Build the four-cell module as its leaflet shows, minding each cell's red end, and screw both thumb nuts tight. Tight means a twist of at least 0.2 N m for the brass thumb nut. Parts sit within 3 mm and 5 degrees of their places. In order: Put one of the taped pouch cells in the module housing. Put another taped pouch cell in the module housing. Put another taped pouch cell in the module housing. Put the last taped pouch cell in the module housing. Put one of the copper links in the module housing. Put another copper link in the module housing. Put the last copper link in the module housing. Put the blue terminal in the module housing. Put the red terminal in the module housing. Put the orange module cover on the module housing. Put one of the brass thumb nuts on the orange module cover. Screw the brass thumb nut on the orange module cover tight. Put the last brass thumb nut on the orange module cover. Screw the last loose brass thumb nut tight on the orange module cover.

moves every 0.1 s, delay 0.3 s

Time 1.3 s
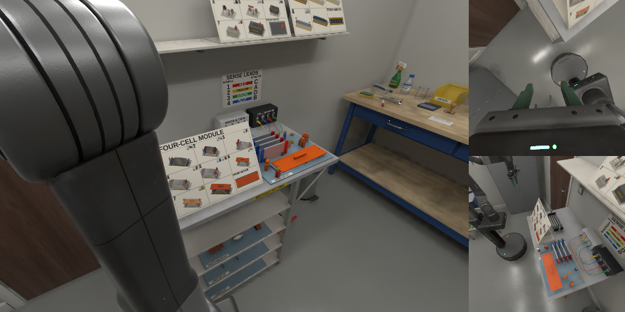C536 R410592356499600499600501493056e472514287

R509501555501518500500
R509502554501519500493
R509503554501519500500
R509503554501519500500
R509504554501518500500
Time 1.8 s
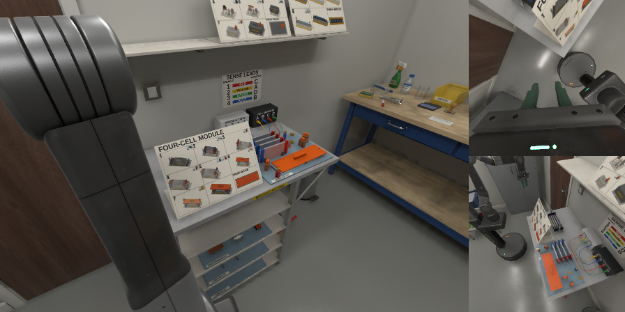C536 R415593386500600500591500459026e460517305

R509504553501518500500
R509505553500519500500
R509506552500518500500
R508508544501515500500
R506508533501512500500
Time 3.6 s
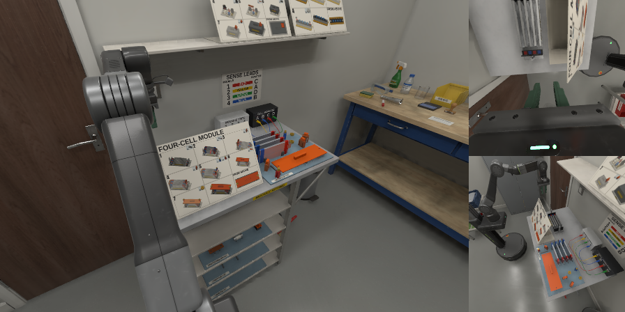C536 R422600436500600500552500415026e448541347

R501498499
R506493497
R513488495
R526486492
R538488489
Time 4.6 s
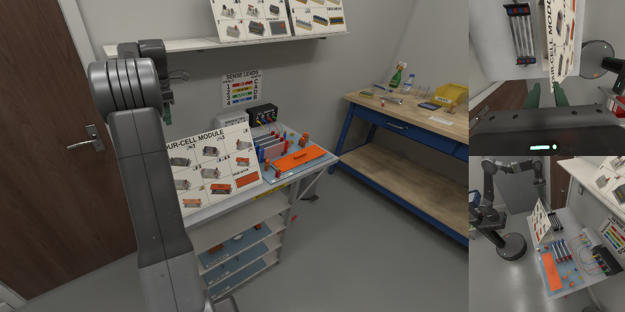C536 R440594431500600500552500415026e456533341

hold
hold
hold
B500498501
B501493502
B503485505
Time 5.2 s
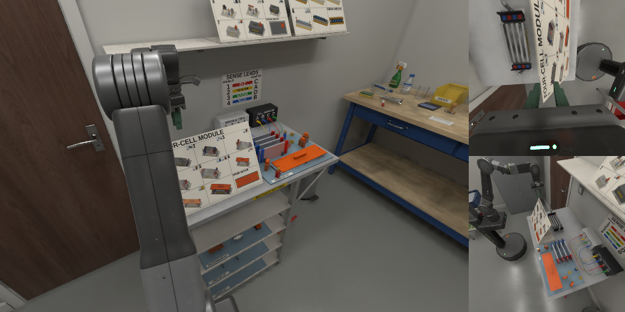C536 R448597429500600500552500415026e460531338

B505477507
B506469510
B507463512
B509456515
B510450516
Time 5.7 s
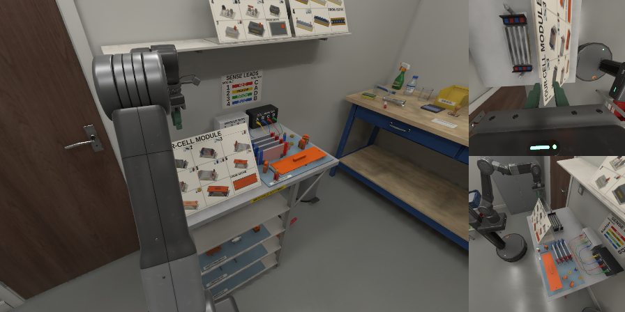C536 R448597429500600500552500415026e460531337

B511445518
B512441519
B513438521
B513435522
B513433522
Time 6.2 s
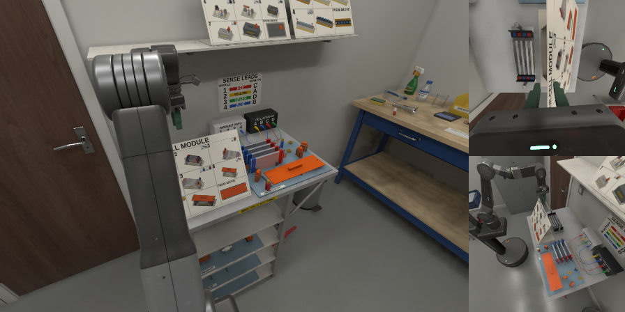C536 R448597429500600500552500415026e461531338

B514432522
B514431522
B514432522
B514435522
B513438521
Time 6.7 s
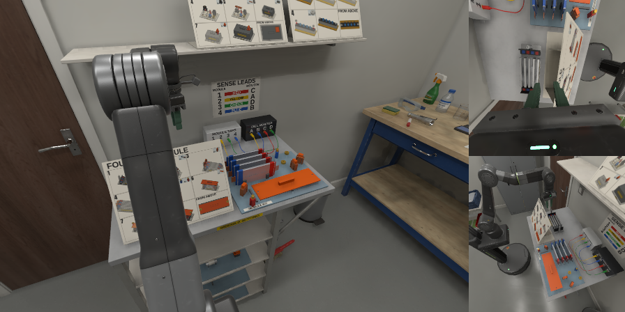C536 R447597429500600500552500415026e458531336

B512441520
B511445518
B510450516
R499499498 B509456514
B507462513
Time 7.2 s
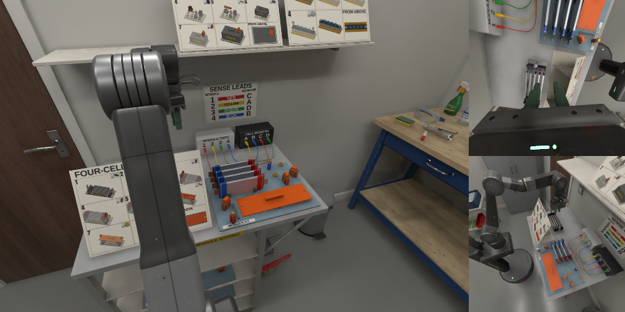C536 R447597429500600500552500415026e458531336

B506469510
B504477508
B503484505
B501492503
hold
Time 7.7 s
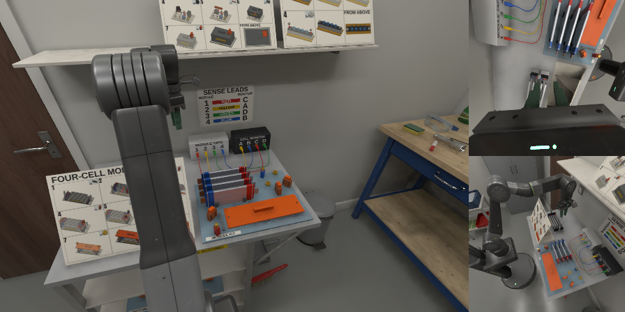C536 R447597429500600500552500415026e459531337

hold
hold
hold
hold
hold
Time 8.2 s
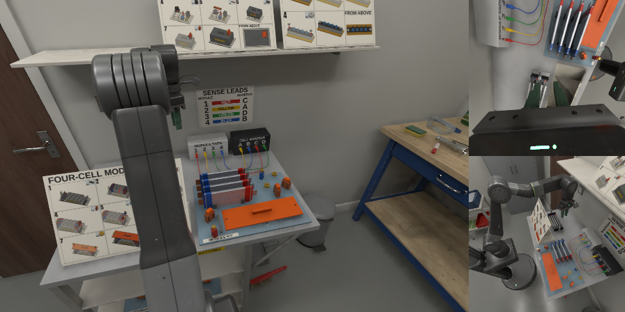C536 R447597429500600500552500415026e460530338

R500501498
R502508498
R506518496500501500500
R516529492500503500500
R525536488500505500500
R532538485500506500500
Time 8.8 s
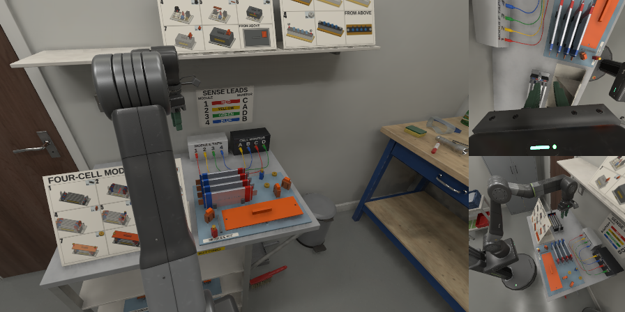C536 R448599429500600500552500415026e461531338

R535537484501507500500
R538535482501508500500
R539534481500507500500
R539533481500507500500
R539533482500508500500
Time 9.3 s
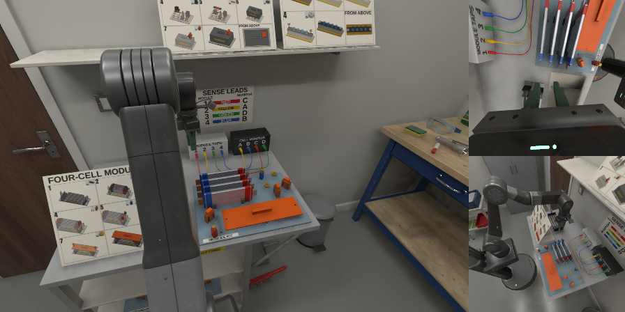C536 R462618423500600500544500410026e466528335

R539533482500508499500
R537533482500507499500
R529528485500505500500
R520521490500504500500
R511514494
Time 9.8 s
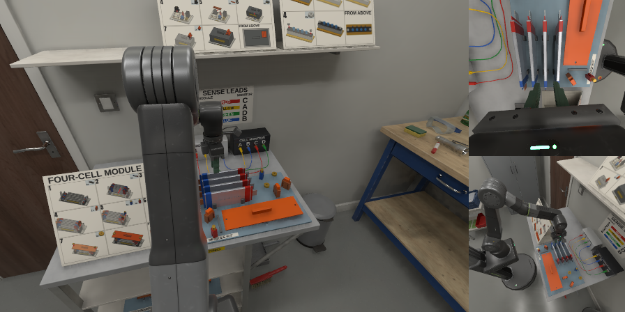C536 R483637413500600500530500405026e474528336

R505508496
R501504498
hold
hold
hold
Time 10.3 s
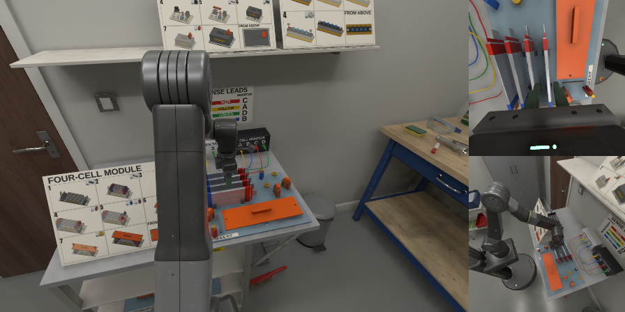C536 R493648409500600500524500403026e478530340

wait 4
R500505498
R500512497
R500518497500501500500
R500521497
R500519498
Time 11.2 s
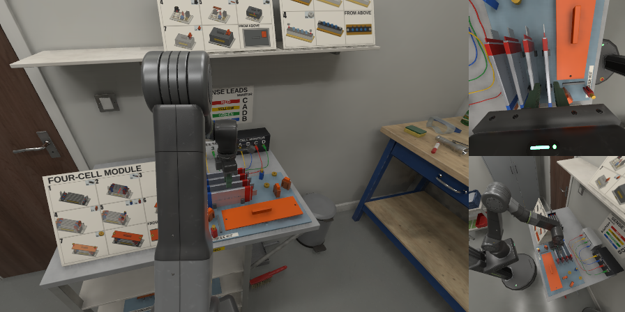C536 R493650409500600500524500403026e478531341

R500514499
R500507499
hold
hold
R499499498501500500474
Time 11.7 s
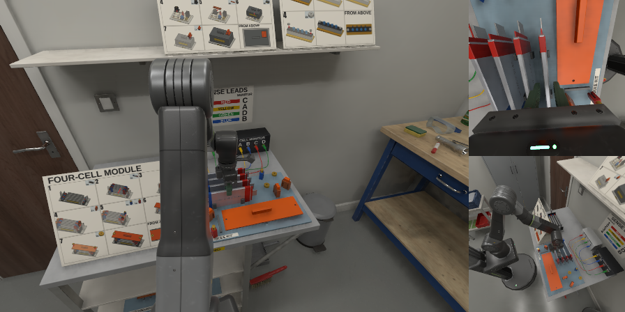C536 R493660408500600500523500403026e478534346

hold
hold
hold
hold
hold
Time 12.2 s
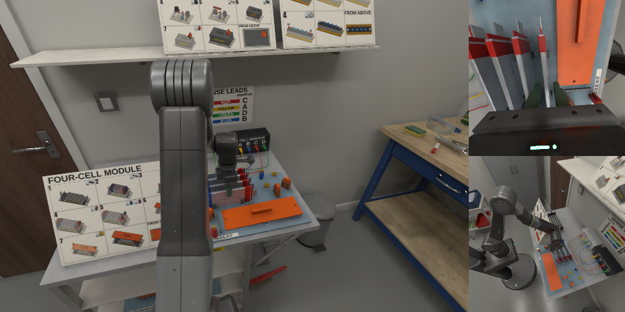C536 R493661408500600500523501403026e478534346

hold
hold
R500499499
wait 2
R500490499
R500479499
R500469499
R500462498500498500500
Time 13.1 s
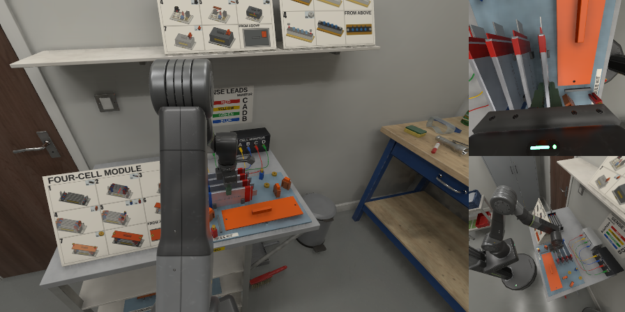C536 R493660408500600500523500403009e478534346

R500457499500491500500
R499456499500483500500
R499465500501475500500
R497475501501471500500
R492484507500469499500
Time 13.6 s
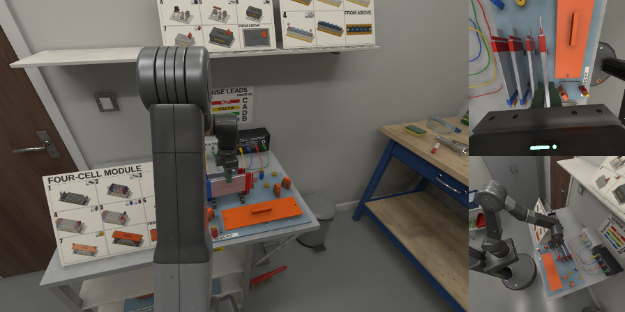C536 R494642408500600500532500405009e478528336

R485488513500468499500
R478492519500469500500
R472494522500469500500
R468496525500469500500
R465497527500469500500
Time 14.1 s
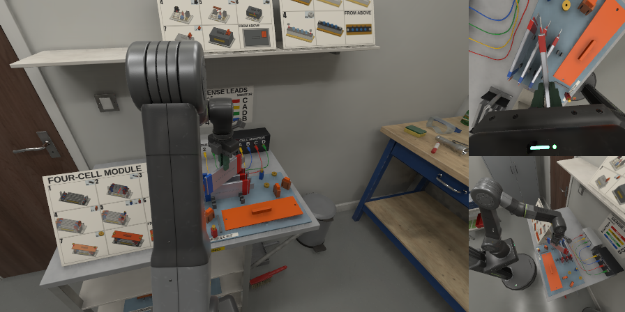C536 R489631413500600500579500438009e476526332

R463499526500468500500
R460499526501468500500
R458500525501469500500
R457501523500469500500
R456502521500469500500
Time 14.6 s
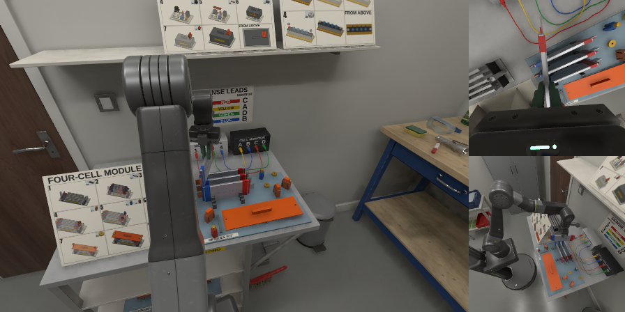C536 R470630427500600500600500495009e469532342

R455503518501469500500
R454503514501469500500
R453503511500469500500
R452505507500468500500
R451506503500468501500
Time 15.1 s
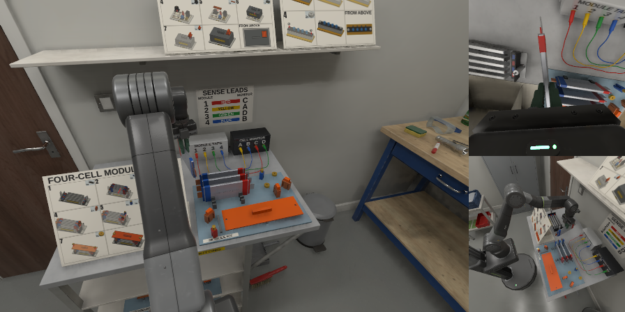C536 R446632439501600500585499553009e457542351

R451506498500469501500
R451506494500469500500
R450508488501469500500
R450509483501470500500
R453509480500472500500
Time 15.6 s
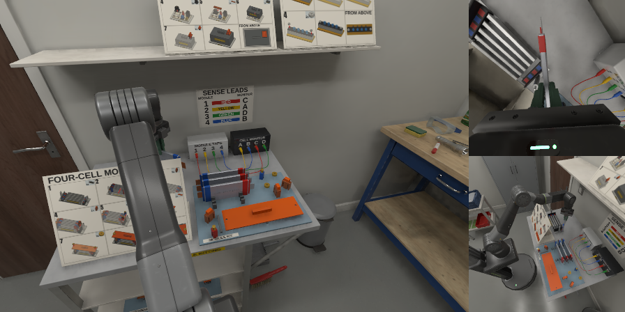C536 R419636442500600500539500592009e444551356

R458509479500475500500
R469508482500482501500
R481506487500488501500
R491504492500493500500
R496502495
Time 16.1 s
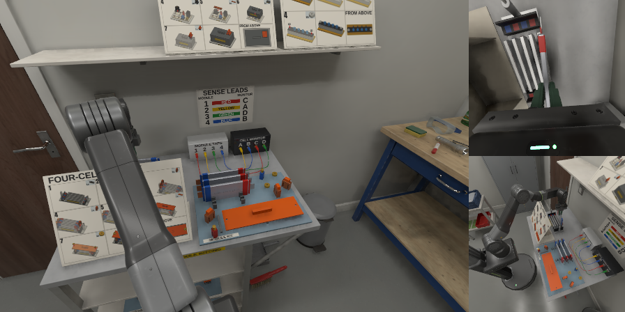C536 R393642432501600500487500599009e431555352

hold
R501499499
hold
hold
hold
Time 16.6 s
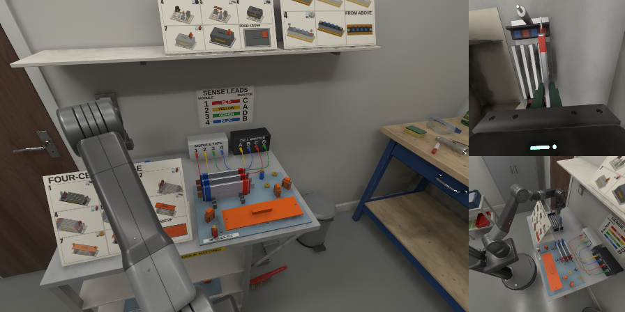C536 R389645430500600500479500598009e428556350

hold
hold
R502497500
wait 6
R501505499500499499500
R501512499500499497500
R500515499501500497500
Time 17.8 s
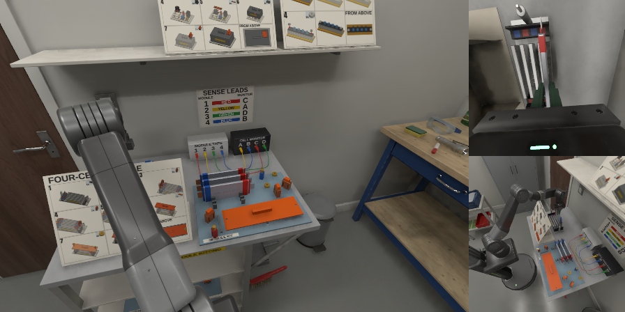C536 R389645430500600500479500598009e428556350

R500513499501500498500
R500510499
R500507499
R500505499
R499505499
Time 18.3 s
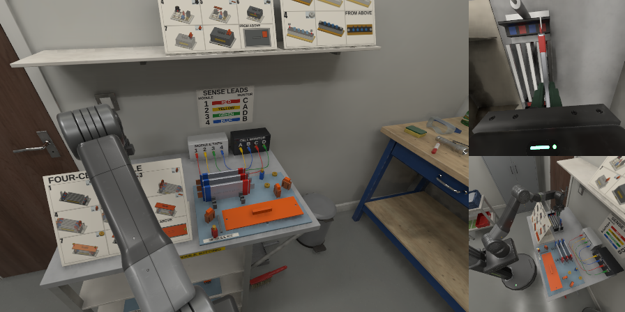C536 R389652430505600501478500598009e425559352

R500506499500500501500
R502507499
R503507499500500502500
R503507500
R503506500499500502500
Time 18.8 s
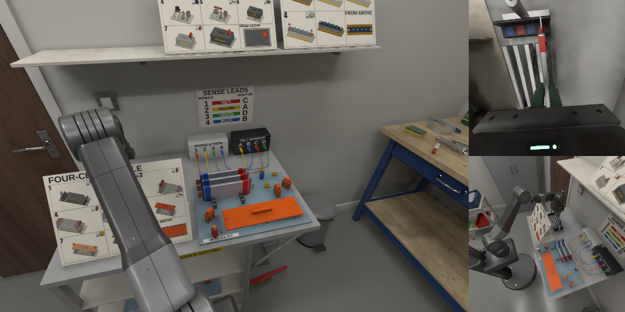C536 R388656430504600501478500598009e424561353

R502504499
hold
R501500499
hold
hold
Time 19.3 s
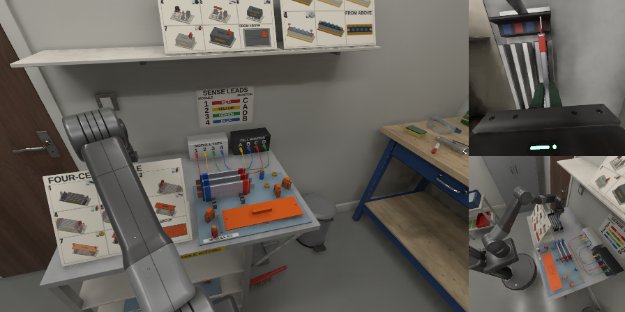C536 R389660430500600500478500598009e425562354

R501498499500500500500
hold
hold
hold
R501499500500500500514
R501499500500500500504
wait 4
R501496499
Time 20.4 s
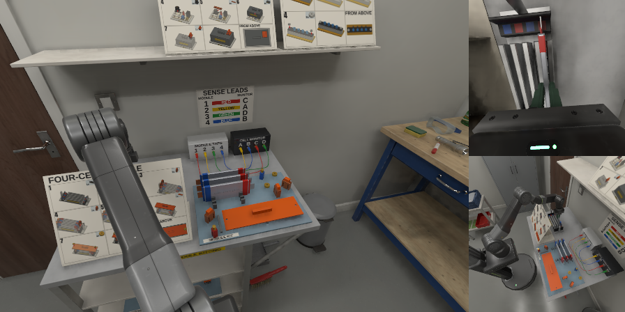C536 R389660430500600500478500598014e425562354

R501488499
R502481499501500499500
R507479500
R518481501500500500505
R534485504
R546489504500500500504
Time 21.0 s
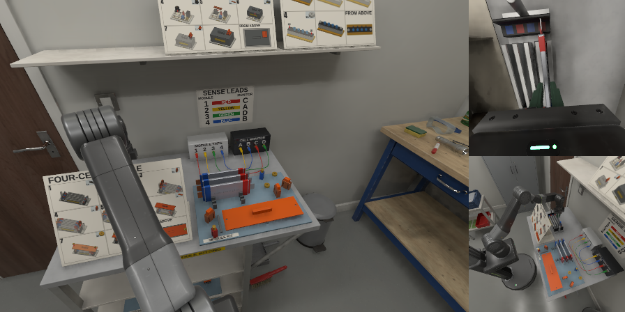C536 R389656430501600500478500598013e426560353

R552490504
R555492502500500500506
R556494501
R556495500500500500505
R555495498
